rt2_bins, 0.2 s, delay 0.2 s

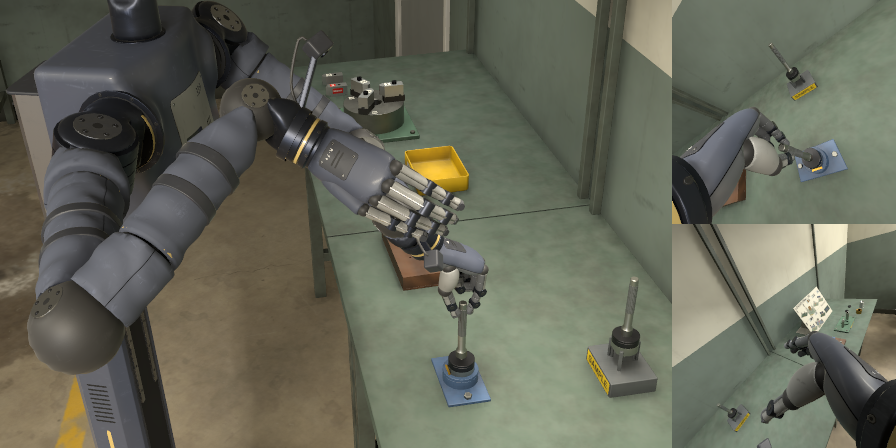R 509 -252 506, 63 50 -60, 64 -76 3, 96, tips 15 -12 123, 21 106 124, 4 106 125, -13 107 122, -28 104 102. L 538 -16 154, 0 1 -100, -87 -50 0, 0, tips 16 -36 124, 16 -59 125, 7 -44 67, -10 -40 59, -22 -41 54. Base. Camera 634 -1154 1023, -21 82 -53, 97 22 -5

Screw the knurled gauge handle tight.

0 128 128 128 128 128 128 0 128 128 128 128 128 128 128 128 128 128 128 128 128 128 128 128 128 128 128 128 45 255 128 128 128 128 128 128 128 128 128 128 128 128 128 128 128 128 128 128
